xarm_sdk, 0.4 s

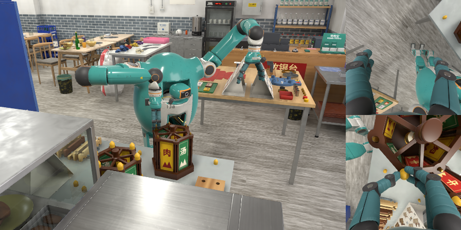R 361 -211 211, 5 -2 -100, 97 -26 5, 8, tips 0 -14 144, 12 10 146, -12 13 146. L 340 328 370, 0 0 -100, 0 -100 0, 126, tips 0 75 145, 12 -74 147, -12 -74 147. Base. Camera 1453 -594 756, -85 36 -39, 39 92 0
right.set_servo_cartesian([360.6, -210.7, 211.2, 177.1, 0.5, 75.1])
right.set_gripper_position(57)
right.move_thumb(0.0, -13.7, 143.7)
right.move_index(11.5, 10.1, 146.1)
right.move_middle(-11.5, 13.5, 146.1)
left.set_servo_cartesian([339.8, 328.0, 369.7, -179.9, 0.1, 0.0])
left.set_gripper_position(850)
left.move_thumb(0.0, 75.1, 145.4)
left.move_index(11.5, -74.1, 146.5)
left.move_middle(-11.5, -74.1, 146.5)
base.move(0.0, 0.0, 0.0)

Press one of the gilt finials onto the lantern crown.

right.set_servo_cartesian([360.7, -210.7, 211.1, 177.3, 0.5, 75.1])
right.set_gripper_position(83)
right.move_thumb(0.0, -16.5, 144.1)
right.move_index(11.5, 12.7, 146.5)
right.move_middle(-11.5, 16.0, 146.3)
left.set_servo_cartesian([340.3, 328.1, 370.0, -179.9, 0.1, 0.0])
base.move(0.1, -0.1, 0.0)
